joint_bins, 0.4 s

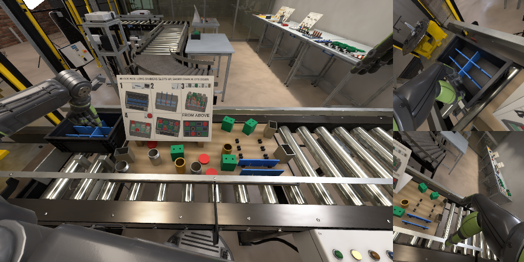R joints 138 64 -90 107 -82 98 -136, 403 -293 436, 0 0 -100, 100 0 0, 96, tips 15 -12 123, 21 106 124, 4 106 125, -13 107 122, -28 104 102. L joints 88 78 -85 98 61 -99 99, 434 523 152, -1 -13 -99, -12 -98 13, 17, tips 15 -31 124, 24 -63 125, 6 -63 125, -10 -40 66, -21 -39 59. Torso joints 459. Base. Head 10 47. Camera 100 15 555, 67 12 -73, 17 -98 0

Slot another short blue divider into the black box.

128 128 128 128 128 128 128 255 128 128 128 128 128 128 128 128 128 128 128 128 128 128 128 128 134 135 151 143 125 128 46 128 128 128 128 128 128 128 128 128 128 128 128 128 128 128 128 128 128 128 128 128
